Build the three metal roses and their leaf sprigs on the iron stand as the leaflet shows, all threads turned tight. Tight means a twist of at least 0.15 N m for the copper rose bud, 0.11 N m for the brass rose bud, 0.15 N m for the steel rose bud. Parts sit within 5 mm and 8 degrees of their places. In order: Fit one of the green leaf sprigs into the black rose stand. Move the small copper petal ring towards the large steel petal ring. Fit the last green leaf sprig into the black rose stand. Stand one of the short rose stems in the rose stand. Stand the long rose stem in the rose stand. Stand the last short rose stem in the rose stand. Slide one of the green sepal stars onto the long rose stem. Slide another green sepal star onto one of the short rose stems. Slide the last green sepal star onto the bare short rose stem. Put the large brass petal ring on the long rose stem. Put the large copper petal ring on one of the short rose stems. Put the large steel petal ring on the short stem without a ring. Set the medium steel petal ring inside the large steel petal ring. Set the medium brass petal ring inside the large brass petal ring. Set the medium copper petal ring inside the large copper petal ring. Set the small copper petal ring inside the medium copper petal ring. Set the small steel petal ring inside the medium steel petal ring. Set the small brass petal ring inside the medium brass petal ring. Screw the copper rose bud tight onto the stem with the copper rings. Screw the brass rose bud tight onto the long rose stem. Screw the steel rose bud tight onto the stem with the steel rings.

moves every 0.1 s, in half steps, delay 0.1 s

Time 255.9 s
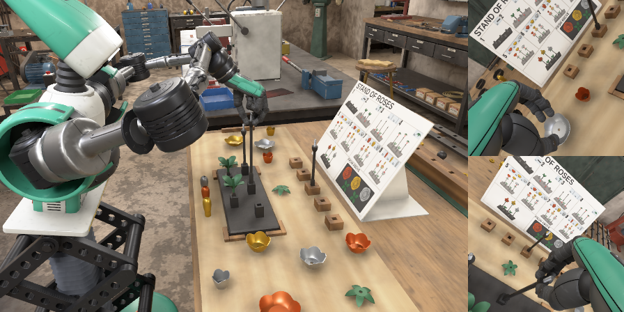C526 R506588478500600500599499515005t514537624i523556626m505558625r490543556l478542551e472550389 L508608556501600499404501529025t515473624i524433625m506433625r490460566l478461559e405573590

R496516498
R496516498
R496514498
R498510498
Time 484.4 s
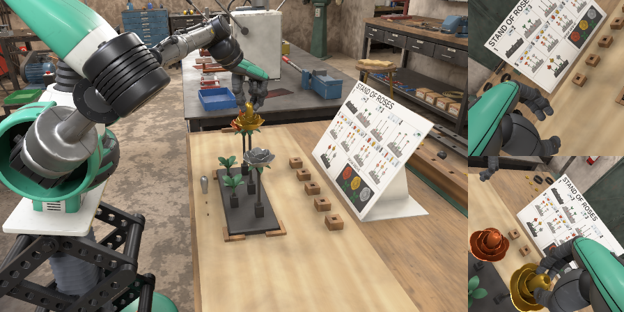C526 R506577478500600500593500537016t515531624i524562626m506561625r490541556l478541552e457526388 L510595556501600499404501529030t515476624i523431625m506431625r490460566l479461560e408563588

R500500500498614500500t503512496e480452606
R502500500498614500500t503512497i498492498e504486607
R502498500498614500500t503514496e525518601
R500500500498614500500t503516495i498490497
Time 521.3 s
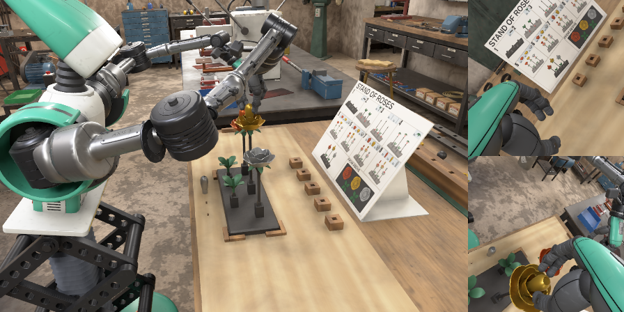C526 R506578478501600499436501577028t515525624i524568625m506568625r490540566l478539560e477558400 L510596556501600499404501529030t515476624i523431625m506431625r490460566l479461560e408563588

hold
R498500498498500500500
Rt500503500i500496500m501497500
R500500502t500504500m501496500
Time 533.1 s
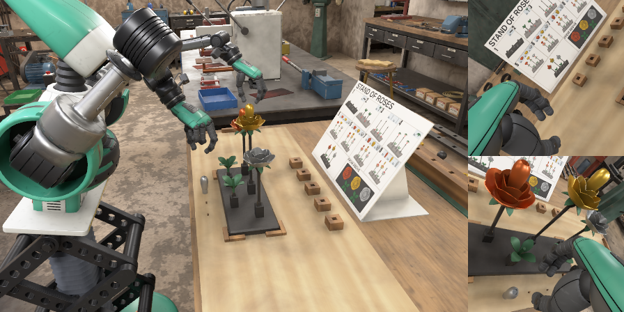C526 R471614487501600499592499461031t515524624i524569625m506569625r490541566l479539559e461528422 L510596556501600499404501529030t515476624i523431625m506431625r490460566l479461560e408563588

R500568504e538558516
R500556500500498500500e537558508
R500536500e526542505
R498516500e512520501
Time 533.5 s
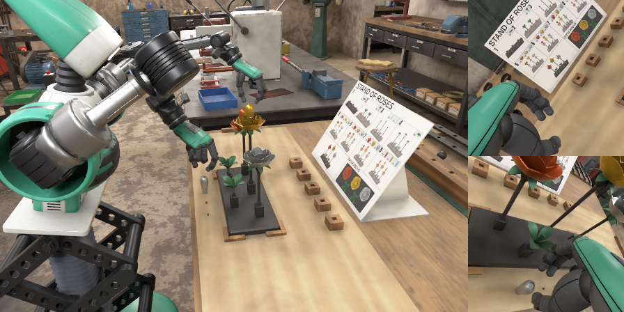C526 R471625488500600499593499463031t515524624i524569625m506569625r490541566l479539559e468539424 L510596556501600499404501529030t515476624i523431625m506431625r490460566l479461560e408563588

hold
hold
hold
R502512498t500497500i500503500m500503500e510520501
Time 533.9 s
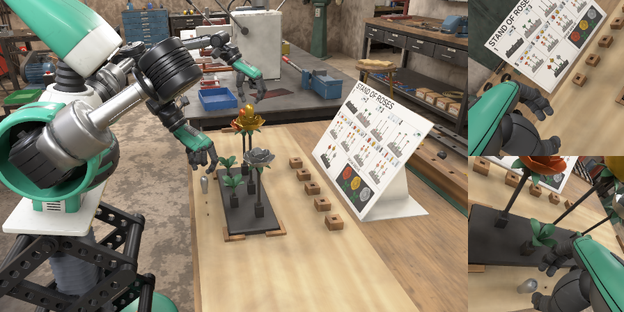C526 R471626488501600499593499463031t515524624i524569625m506569625r490541566l479539559e468539425 L510596556501600499404501529030t515476624i523431625m506431625r490460566l479461560e408563588

R502526498e520538498
R500534500e527552497
R500532500e522552500
R500528500e514534502
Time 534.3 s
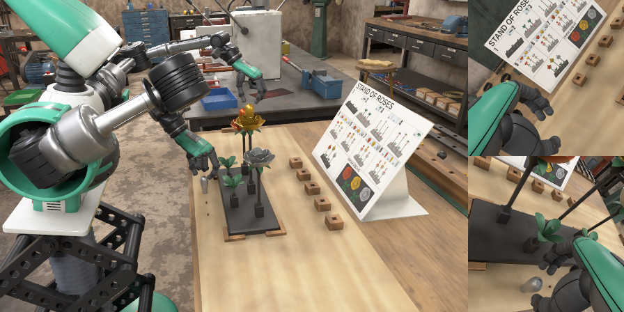C526 R471632488500600500593499463036t515521624i524572625m506572625r490541566l479539559e472548424 L510595556501600499404501529030t515476624i523431625m506431625r490460566l479461560e408563588

R500526498e508522505
R500518500e504514504
R498518500e508522499
R500508500e506516497
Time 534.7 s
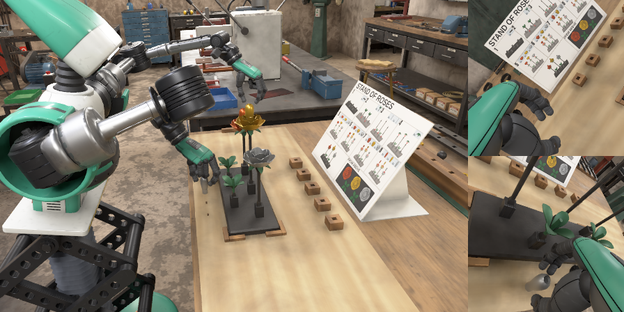C526 R471636488501600500593499463037t515521624i524572625m506572625r490541566l479539559e474553425 L510596556501600499404501529030t515476624i523431625m506431625r490460566l479461560e408563588

hold
hold
hold
Rt500503500i500498500m500498500
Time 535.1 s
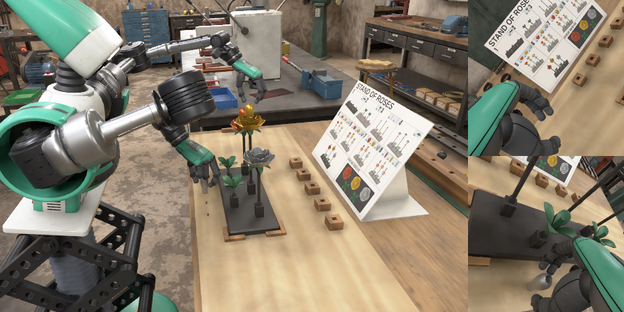C526 R471637488501600500593499463037t515521624i524572625m506572625r490541566l479539559e474554425 L510596556501600499404501529030t515476624i523431625m506431625r490460566l479461560e408563588

R500500500t500509500i500492500m500492500
Rt500511500i500489500m500489500
Rt501504499i500499500m500499500
Rt501500500i500499500m500499500
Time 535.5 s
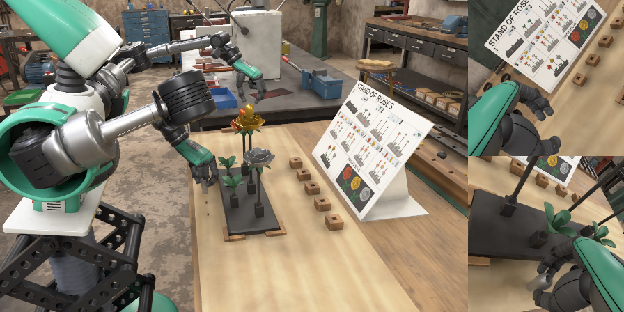C526 R471637488501600500593499463020t515529624i524564625m506564625r490541566l479539559e474554425 L510596556501600499404501529030t515476624i523431625m506431625r490460566l479461560e408563588

hold
Rt500506499i499495499m500496499r500500499l500500499
Rt501511497i499494498m500494498r500500497l500500497
Rt501514496i499493498m500494498
Rr500500497l501501497
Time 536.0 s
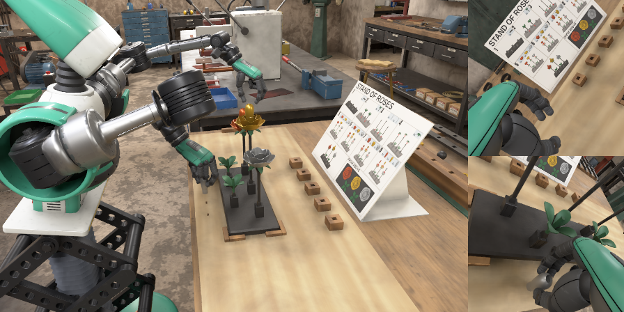C526 R471637488501600500593499463018t515531624i524563625m507563625r490541564l479539557e474554425 L510596556501600499404501529030t515476624i523431625m506431625r490460566l479461560e408563588

Rm499494498r500500497
R500494500r500500497l501501498
R500490500i499493498r500500497l500500498
R500488500m500495498l500500498
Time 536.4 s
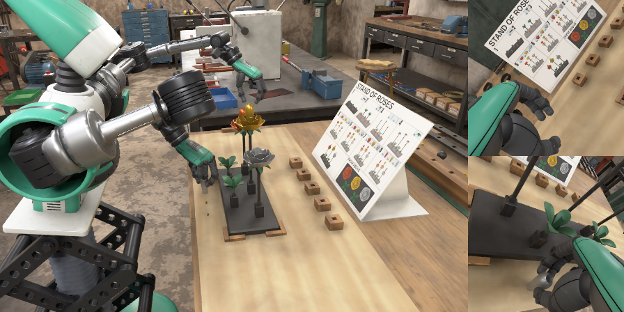C526 R471636488501600500593499463017t515531624i524563625m506562625r490540561l479541554e474553425 L510596556501600499404501529030t515476624i523431625m506431625r490460566l479461560e408563588

R500488500r500501497l500500498
R500486500
R498486498
R498482498r499501498l500501499
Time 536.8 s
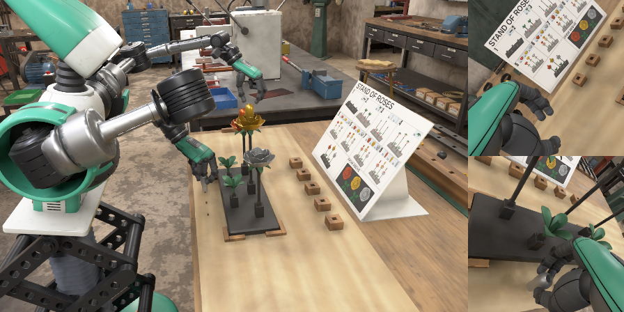C526 R471634488501600500593499463017t515531624i524563625m506562625r490541557l479541552e474552424 L510596556501600499404501529030t515476624i523431625m506431625r490460566l479461560e408563588

R500478500
R500470500500496500500
R500464498500490500500
R498454496500484500500
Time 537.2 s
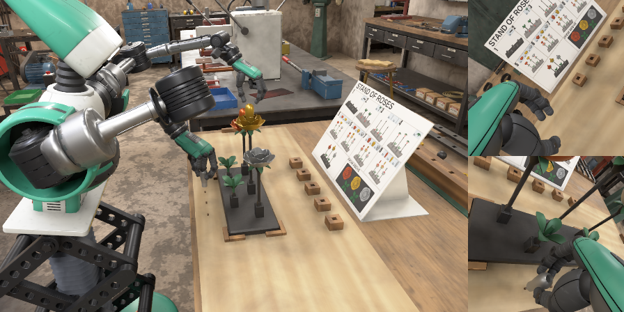C526 R471629488501600500593499464017t515531624i524563625m506562625r490542556l478542551e474550421 L510596556501600499404501529030t515476624i523431625m506431625r490460566l479461560e408563588

R499446492500480500500
R500436486500474500500e489460451
R502432478500470500500
R506426468500466498500
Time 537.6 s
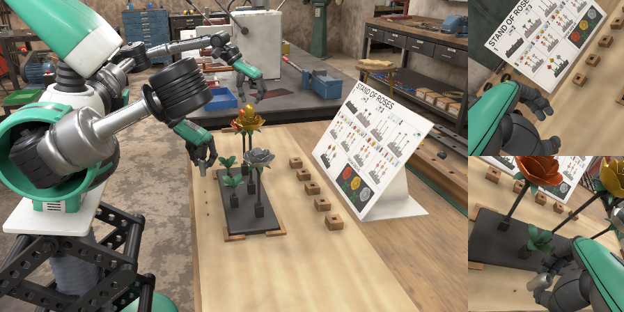C526 R471617486501600500598499480017t515531624i524563625m506562625r490542556l478542551e472543412 L510596556501600499404501529030t515476624i523431625m506431625r490460566l479461560e408563588

R507424458500464500500
R511422453500464500500
R518426448498464500500
R522432444498462500500
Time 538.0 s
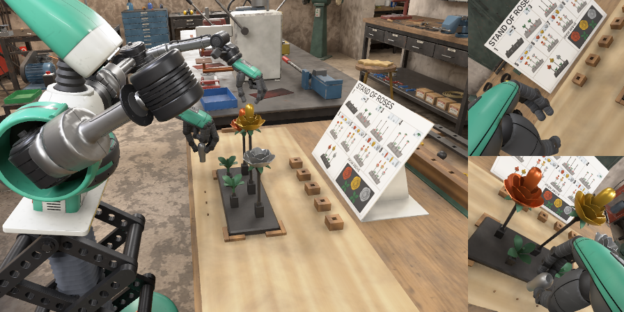C526 R473602477501600500600499505017t515531624i524563625m506562625r490542556l478542551e468540391 L510596556501600499404501529030t515476624i523431625m506431625r490460566l479461560e408563588

R526436443500462500500e462514389
R534438443500462500500e459520397
R540440444500462500500e458528407
R548444445500462500500
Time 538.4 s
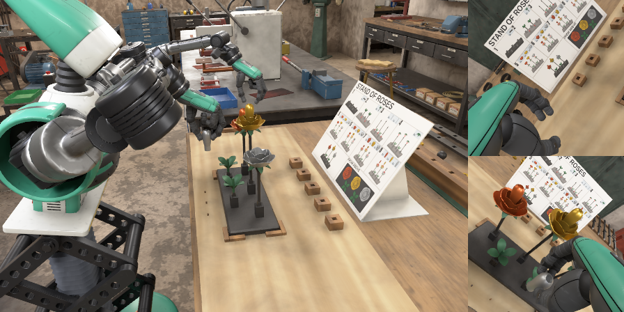C526 R480589466501600500595499531017t515531624i524563625m506562625r490542556l478542551e461544369 L510595556501600499404501529030t515476624i523431625m506431625r490460566l479461560e408563588

R554450446500462500500
R560454450498462500500
R565460455498462500500
R566466463500464500500
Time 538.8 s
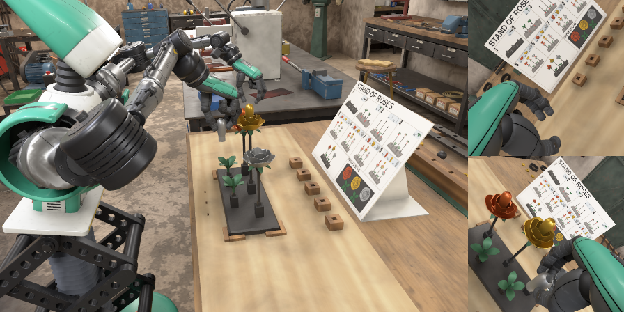C526 R492579455501600499583500556017t515531624i524563625m506562625r490542556l478542551e455551359 L510596556501600499404501529030t515476624i523431625m506431625r490460566l479461560e408563588

R566476471500468500500
R563488479500472500500
R556500484500474498500e510512505
R541516490500478498500e506508503
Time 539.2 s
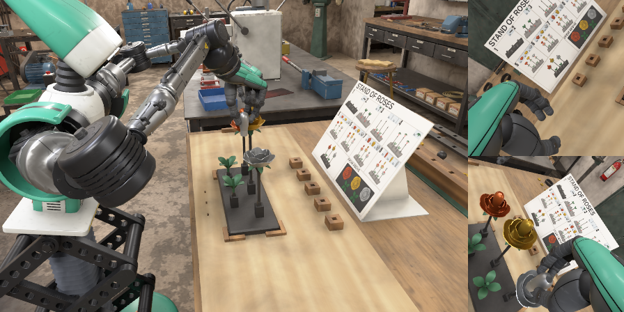C526 R505575450500600499569501573017t515531624i524563625m506562625r490542556l478542551e457555358 L510596556501600499404501529030t515476624i523431625m506431625r490460566l479461560e408563588

R527524497500482498500e504510500
R512518499500490500500e504508500
hold
hold
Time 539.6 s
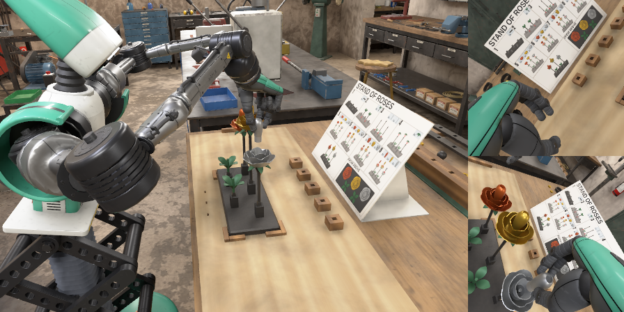C526 R510579449500600499560501580017t515531624i524563625m506562625r490542556l478542551e457556358 L510596556501600499404501529030t515476624i523431625m506431625r490460566l479461560e408562588

hold
R498514500
R496528500
R496534498
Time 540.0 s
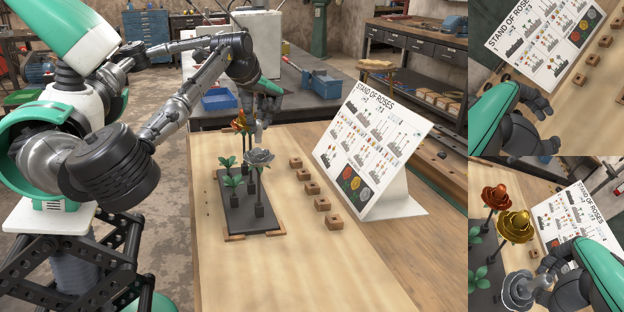C526 R510581449500600499561501580017t515531624i524563625m506562625r490542556l478542551e457558358 L510596556501600499404501529030t515476624i523431625m506431625r490460566l479461560e408562588

R498530498
R500524500
R500520502
R500518500t500512497r500501500
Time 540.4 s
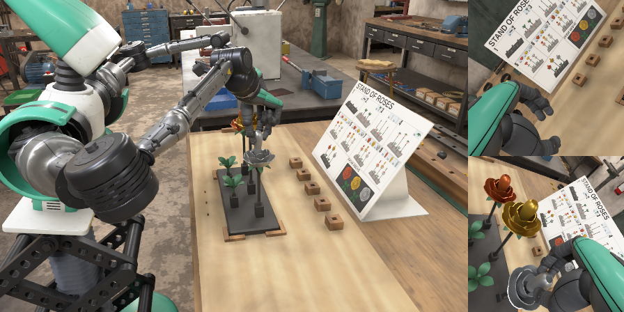C526 R510587449500600499561500580017t515531624i524563625m506562625r490542556l478542551e457560357 L510596556501600499404501529030t515476624i523431625m506431625r490460566l479461560e408562588

R500514500
R498508500
hold
hold
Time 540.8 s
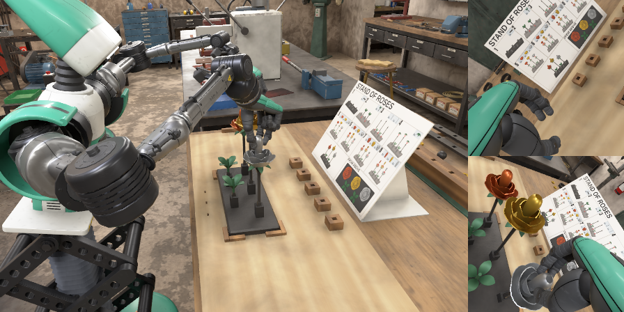C526 R509589449500600500561500580017t515531624i524562625m506562624r490543556l478542551e457561356 L510595556501600499404501529030t515476624i523431625m506431625r490460566l479461560e408562588

hold
R500492498
R500480498
R500464500
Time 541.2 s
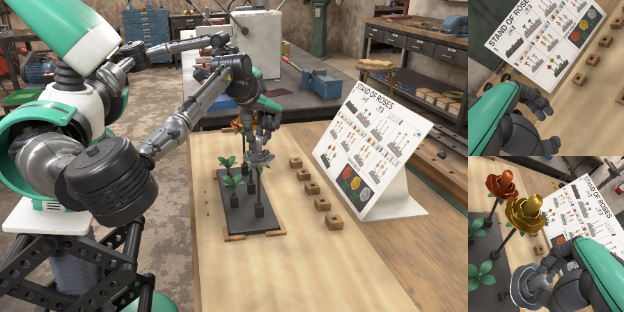C526 R510588449500600499561500580017t515531624i524562625m506562625r490543556l478542551e457560357 L510596556501600499404501529030t515476624i523431625m506431625r490460566l479461560e408562588

R500456500
R500456502
R502464502
R502480502
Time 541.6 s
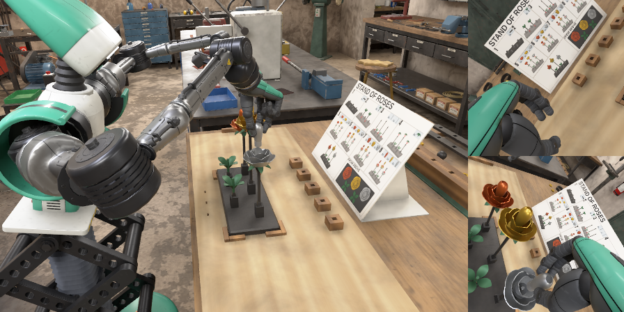C526 R510580449500600499561500580017t515531624i524562625m506562625r490543556l478542551e458558358 L510596556501600499404501529030t515476624i523431625m506431625r490460566l479461560e408562588

hold
R498498500
hold
R498500500
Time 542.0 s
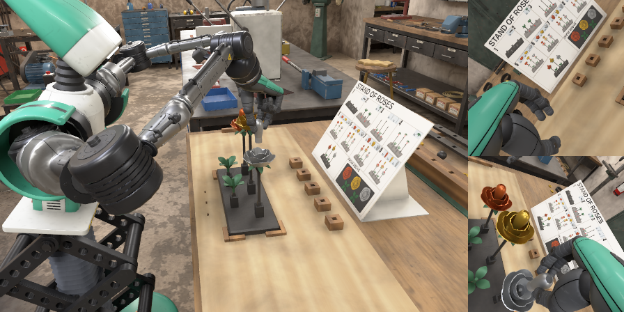C526 R510579449500600499561500580017t515531624i524562625m506562625r490543556l478542551e458557359 L510596556501600499404501529030t515476624i523431625m506431625r490460566l479461560e408562588

R498514502e496498498
R498528502
R498534500
R500532500
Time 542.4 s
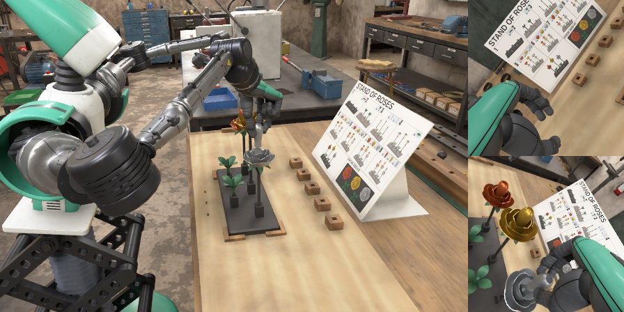C526 R510584449500600499561501580017t515531624i524562625m506562625r490543556l478542551e457558358 L510596556501600499404501529030t515476624i523431625m506431625r490460566l479461560e408562588

R500526500
R500520500
R498516500
R498512500
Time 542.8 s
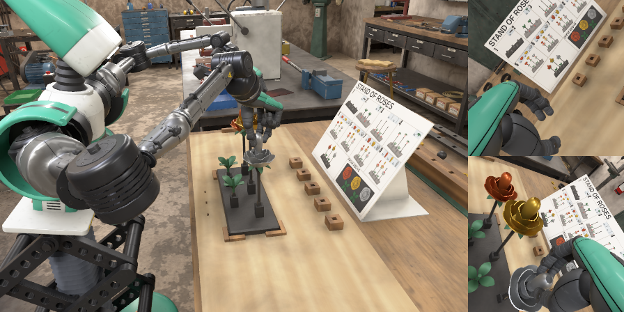C526 R510589449500600499561501580017t515531624i524562625m506562625r490543556l478542551e457560357 L510596556501600499404501529030t515476624i523431625m506431625r490460566l479461560e408562588

R500508500
hold
hold
hold
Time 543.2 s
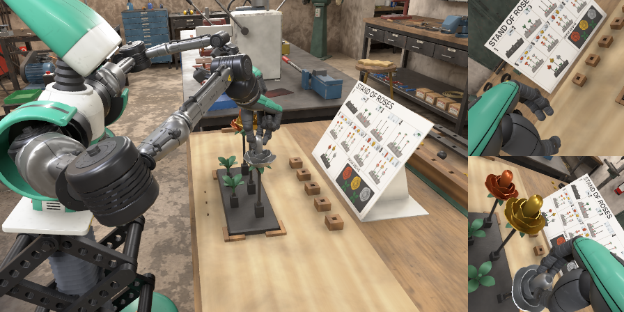C526 R510590449500600499561500580017t515531624i524562625m506562624r490543556l478542551e457561357 L510595556501600499404501529030t515476624i523431625m506431625r490460566l479461560e408562588

R500492500
R498480500
R498464500
R498456500
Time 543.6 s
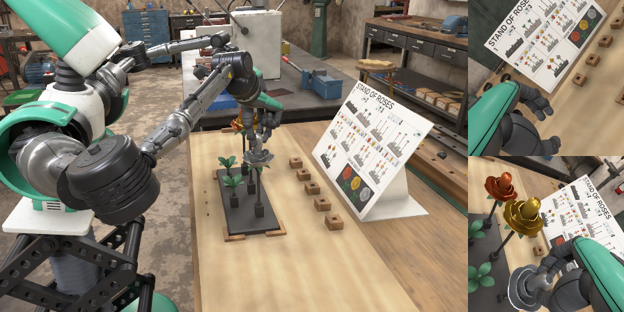C526 R510586449500600499561500580017t515531624i524562625m506562624r490543556l478542551e457560357 L510596556501600499404501529030t515476624i523431625m506431625r490460566l479461560e408563588

R500456500t502512496
R502464498
R502480498
hold
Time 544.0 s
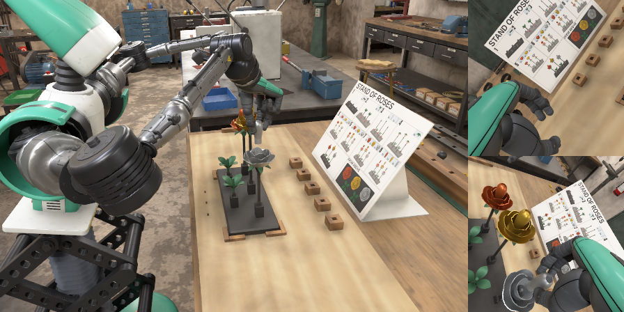C526 R510579449500600499561500579017t515531624i524563625m506562624r490543556l478542551e458557359 L510596556501600499404501529030t515476624i523431625m506431625r490460566l479461560e408562588

hold
hold
hold
hold
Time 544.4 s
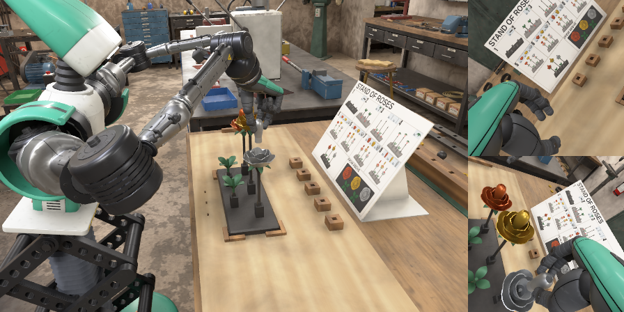C526 R510579449500600499561500580017t515531624i524563625m506562624r490543556l478542551e458557359 L510596556501600499404501529030t515476624i523431625m506431625r490460566l479461560e408562588

R498514500e494500495
R498528502e497506494
R498536502e498510496
R500528502e497508494
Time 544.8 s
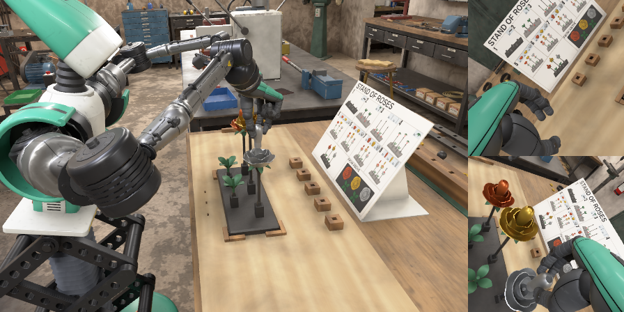C526 R510584450500600499561500580017t515531624i524563625m506562624r490543556l478542551e457558358 L510595556501600499404501529030t515476624i523431625m506431625r490460566l479461560e408563588

R498528500
R500518500
R500516500
R500514500
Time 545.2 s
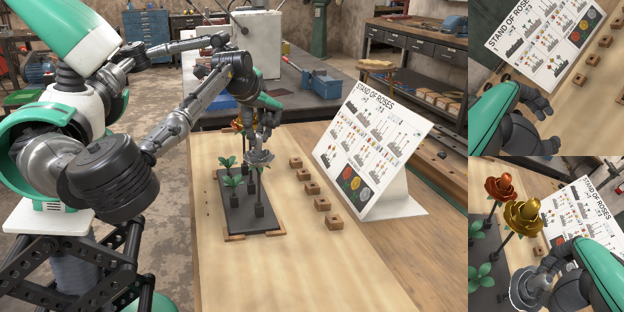C526 R510589450500600499561500580017t515531624i524563625m506562624r490543556l478542551e457560357 L510596556501600499404501529030t515476624i523431625m506431625r490460566l479461560e408563588

R498508500
hold
hold
hold
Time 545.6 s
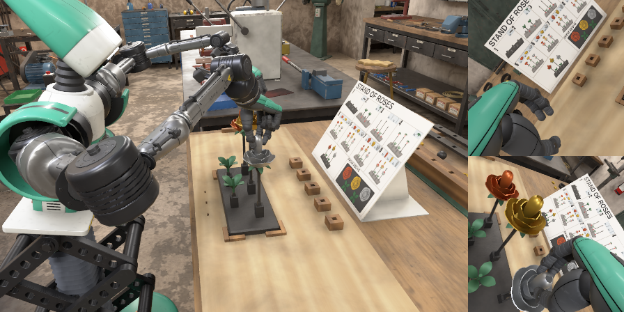C526 R509590450500600499561500580017t516531624i524563625m506562624r490543556l478542551e457560357 L510595556501600499404501529030t515476624i523431625m506431625r490460566l479461560e408563588

R500492498
R500480498
R500464500
R500456502
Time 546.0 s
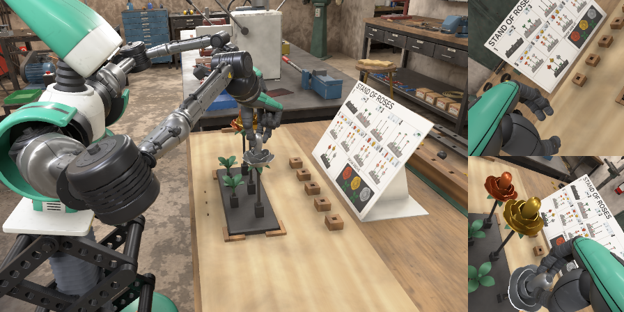C526 R510586449500600499561500579017t516531624i524563625m506562624r490543556l478542551e457559357 L510596556501600499404501529030t515476624i523431625m506431625r490460566l479461560e408563588

R500456500
R500464498
R500478496
R500492498
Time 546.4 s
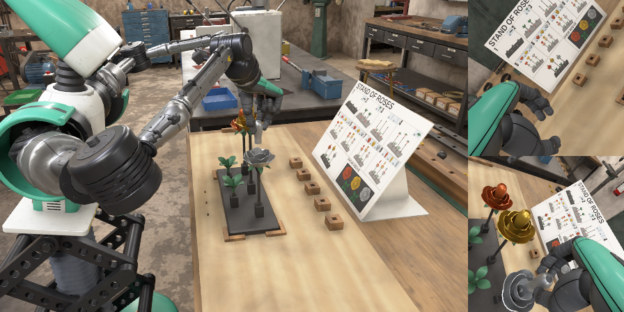C526 R510579449500600499561500580017t516531624i524563625m506562624r490543556l478542551e458557359 L510596556501600499404501529030t515476624i523431625m506431625r490460566l479461560e408563588

hold
hold
hold
hold
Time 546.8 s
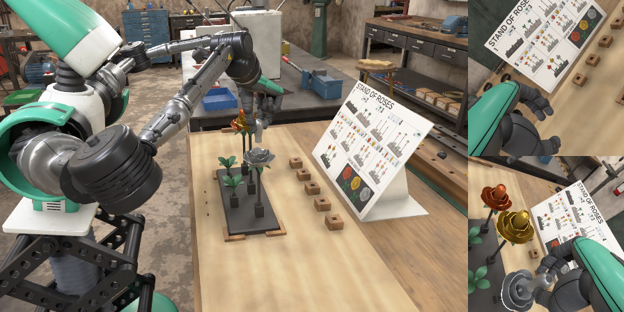C526 R510579449500600499561500580017t516531624i524563625m506562624r490543556l478542551e458557359 L510596556501600499404501529030t515476624i523431625m506431625r490460566l479461560e408563588

R498514500
R498530500e495506493
R498536500e495508491
R500530500t500512497i498493498e497508494
